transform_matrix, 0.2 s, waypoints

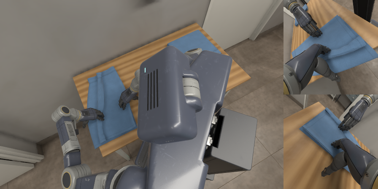R 322 -183 822, -5 -6 -100, 65 76 -8, 96, tips 15 -13 123, 21 106 124, 4 107 125, -13 107 121, -28 104 102. L 484 15 829, 9 10 -99, 64 76 13, 96, tips 16 12 123, 21 -105 125, 4 -107 126, -12 -107 122, -28 -104 102. Base. Camera 34 163 1794, 23 -39 -89, -92 -38 -7
right matrix: -0.762 0.646 -0.046 0.322 0.648 0.760 -0.060 -0.183 -0.004 -0.076 -0.997 0.822; gripper: 0.096; thumb: 0.015 -0.013 0.123; index: 0.021 0.106 0.124; middle: 0.004 0.107 0.125; ring: -0.013 0.107 0.121; little: -0.028 0.104 0.102
left matrix: -0.764 0.640 0.087 0.484 0.646 0.757 0.102 0.015 -0.001 0.134 -0.991 0.829; gripper: 0.096; thumb: 0.016 0.012 0.123; index: 0.021 -0.105 0.125; middle: 0.004 -0.107 0.126; ring: -0.012 -0.107 0.122; little: -0.028 -0.104 0.102
base: 0.000 0.000 0.000

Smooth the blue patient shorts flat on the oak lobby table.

right matrix: -0.761 0.646 -0.055 0.322 0.648 0.758 -0.067 -0.184 -0.002 -0.087 -0.996 0.820; little: -0.028 0.105 0.102
left matrix: -0.764 0.640 0.088 0.488 0.646 0.757 0.103 0.019 -0.001 0.136 -0.991 0.828; thumb: 0.016 0.013 0.123; index: 0.021 -0.105 0.124; middle: 0.004 -0.106 0.125
base: 0.000 0.000 0.001
